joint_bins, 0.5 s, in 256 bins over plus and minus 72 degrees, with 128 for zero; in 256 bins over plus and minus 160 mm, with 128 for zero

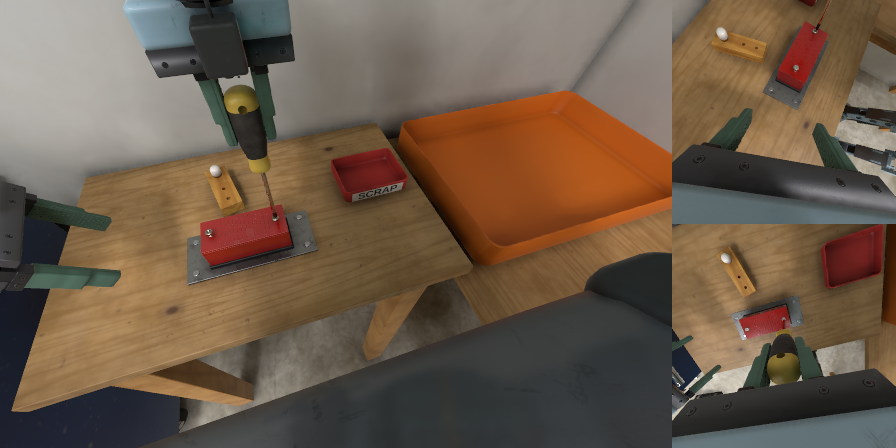R joints 162 10 -112 87 131 -81 69, 474 -9 219, 2 -1 -100, -4 -100 0, 31. L joints 142 68 -108 123 113 -56 -27, 452 207 107, 14 -55 -82, -97 -26 1, 85. Torso joints 368. Base. Camera 198 -22 399, 56 -17 -81, -30 -96 0

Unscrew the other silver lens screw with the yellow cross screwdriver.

124 128 132 126 125 123 210 0 128 128 128 128 128 128 128 197 128 128 128 128
